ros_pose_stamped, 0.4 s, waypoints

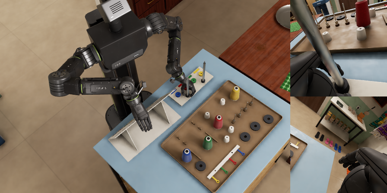R 534 -118 427, 0 0 -100, 100 0 0, 81, tips 13 -10 103, 18 89 104, 3 90 105, -11 90 102, -24 88 86. L 321 262 30, 28 -25 -93, -66 -75 1, 33, tips 13 -16 104, 20 -63 105, 5 -62 105, -8 -34 55, -18 -33 50. Base. Camera 1224 -348 1763, -50 19 -84, 50 86 -11
right_pose: {position: {x: 0.5343, y: -0.1183, z: 0.4274}, orientation: {x: -0.708, y: -0.707, z: 0.001, w: 0.000}}
right_gripper: {position: 0.0806}
right_thumb: {thumb_x: 0.0125, thumb_y: -0.0104, thumb_z: 0.1033}
right_index: {index_x: 0.0178, index_y: 0.0890, index_z: 0.1043}
right_middle: {middle_x: 0.0033, middle_y: 0.0896, middle_z: 0.1053}
right_ring: {ring_x: -0.0106, ring_y: 0.0899, ring_z: 0.1022}
right_little: {little_x: -0.0237, little_y: 0.0878, little_z: 0.0858}
left_pose: {position: {x: 0.3210, y: 0.2621, z: 0.0304}, orientation: {x: 0.919, y: -0.345, z: 0.180, w: 0.070}}
left_gripper: {position: 0.0334}
left_thumb: {thumb_x: 0.0128, thumb_y: -0.0165, thumb_z: 0.1043}
left_index: {index_x: 0.0198, index_y: -0.0626, index_z: 0.1050}
left_middle: {middle_x: 0.0048, middle_y: -0.0623, middle_z: 0.1055}
left_ring: {ring_x: -0.0080, ring_y: -0.0338, ring_z: 0.0550}
left_little: {little_x: -0.0180, little_y: -0.0328, little_z: 0.0498}
base: {forward: 0.0000, left: 0.0000, turn_left: 0.000}

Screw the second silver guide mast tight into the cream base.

right_pose: {position: {x: 0.5350, y: -0.1181, z: 0.4270}, orientation: {x: -0.708, y: -0.707, z: 0.000, w: 0.000}}
left_pose: {position: {x: 0.3212, y: 0.2628, z: 0.0304}, orientation: {x: 0.917, y: -0.347, z: 0.182, w: 0.069}}
left_gripper: {position: 0.0186}
left_thumb: {thumb_x: 0.0129, thumb_y: -0.0241, thumb_z: 0.1043}
left_index: {index_x: 0.0198, index_y: -0.0555, index_z: 0.1050}
left_middle: {middle_x: 0.0048, middle_y: -0.0528, middle_z: 0.1050}
left_ring: {ring_x: -0.0081, ring_y: -0.0338, ring_z: 0.0541}
left_little: {little_x: -0.0175, little_y: -0.0329, little_z: 0.0491}
base: {forward: 0.0001, left: 0.0000, turn_left: 0.000}
